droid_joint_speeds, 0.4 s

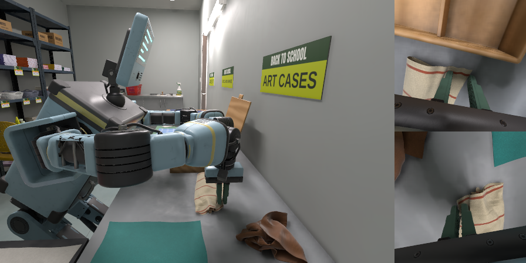R joints 138 40 -103 95 101 -82 -42, 562 -202 34, 1 6 -100, -100 -10 -1, 7. L joints 125 11 -86 76 89 -93 -19, 572 13 22, 0 -2 -100, 99 10 -1, 29. Torso joints 274. Base. Camera 495 -791 398, -3 97 -23, 100 3 2

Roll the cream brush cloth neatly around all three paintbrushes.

[0.00, 0.00, 0.00, 0.00, 0.00, 0.00, 0.00, 0.94, -0.01, 0.02, 0.00, 0.03, -0.01, 0.01, 0.02, 0.74, 0.000, 0.000, 0.000, 0.000]
